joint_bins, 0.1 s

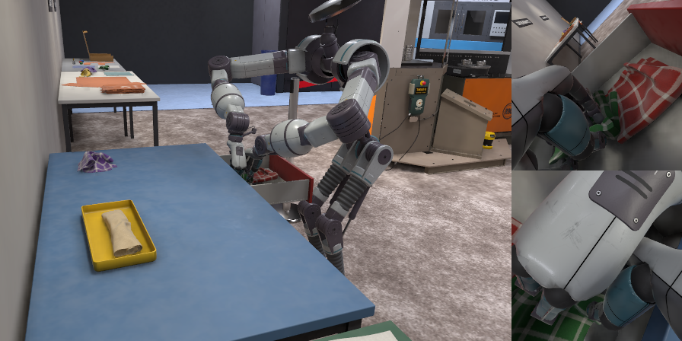R joints 108 25 -113 109 63 -59 -2, 579 19 759, 20 -46 -87, 1 89 -47, 13, tips 21 41 152, 30 75 155, 6 74 154. L joints 94 52 -108 122 61 -18 -17, 499 17 759, 19 -22 -96, 0 97 -23, 14, tips 21 -41 153, 30 -76 155, 6 -75 154. Torso joints 453. Base. Camera 1183 1773 1433, -36 -87 -33, -93 37 4

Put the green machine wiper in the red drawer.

128 128 128 128 128 128 128 66 128 128 128 128 126 128 128 128 128 128 129 127 128 130 130 126 68 128 128 128 128 129 128 128 128 128 128 128 128 128
